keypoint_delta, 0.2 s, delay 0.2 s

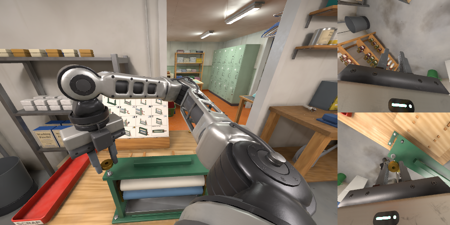R -164 245 214, 0 100 0, 67 0 74, 29. L -435 208 -220, -41 88 26, 48 45 -75, 28. Base. Head -58 25. Camera 538, 0 42 91, 100 0 0

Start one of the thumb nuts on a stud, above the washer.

R501513499520500520481500478 L500500500 B500500500 E501500
